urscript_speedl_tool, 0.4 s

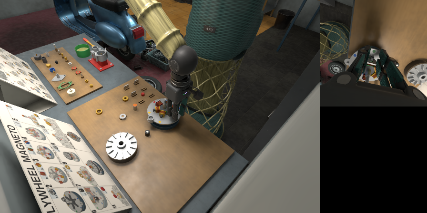R 78 551 478, 0 100 0, -74 0 -67, 25. Base. Camera 655, 2 74 67, 100 -3 0

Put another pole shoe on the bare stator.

speedl(in_tool([0.002, 0.003, 0.018, 0.00, 0.00, 0.00]), a=5)
rq_move(254)
set_base([0.000, 0.000, 0.000])
